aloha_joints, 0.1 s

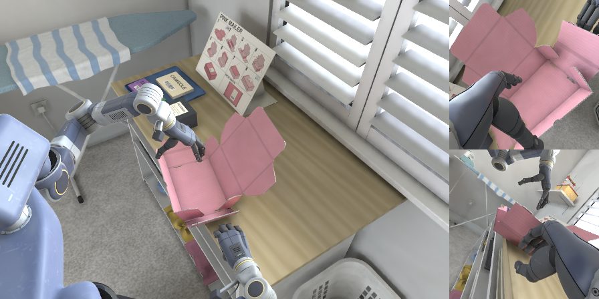R joints 47 27 -50 90 93 -80 -71, 452 -52 804, 10 63 -77, 11 77 63, 23, tips 14 28 123, 22 66 126, 4 65 125, -13 66 121, -28 68 109. L joints 52 83 -61 103 79 -99 23, 456 206 937, -22 9 -97, -90 37 24, 96, tips 15 19 119, 21 -113 121, 4 -114 121, -12 -114 118, -28 -111 97. Torso joints 442. Base. Camera 181 -528 1773, 36 59 -72, 85 -52 -1
[0.905, 1.451, -1.063, 1.804, 1.380, -1.724, 0.410, 1.00, 0.015, 0.019, 0.119, 0.021, -0.113, 0.121, 0.004, -0.114, 0.121, -0.012, -0.114, 0.118, -0.028, -0.111, 0.097, 0.814, 0.464, -0.872, 1.573, 1.630, -1.399, -1.231, 0.24, 0.014, 0.028, 0.123, 0.022, 0.066, 0.126, 0.004, 0.065, 0.125, -0.013, 0.066, 0.121, -0.028, 0.068, 0.109, 0.442, 0.000, 0.000, 0.000]

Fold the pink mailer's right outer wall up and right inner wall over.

[0.958, 1.375, -1.117, 1.814, 1.351, -1.707, 0.315, 1.00, 0.015, 0.019, 0.119, 0.021, -0.116, 0.119, 0.004, -0.114, 0.121, -0.012, -0.114, 0.118, -0.028, -0.112, 0.097, 0.823, 0.360, -0.845, 1.571, 1.683, -1.359, -1.312, 0.28, 0.014, 0.026, 0.124, 0.021, 0.068, 0.125, 0.004, 0.067, 0.125, -0.013, 0.068, 0.121, -0.028, 0.070, 0.109, 0.443, 0.000, 0.000, 0.000]
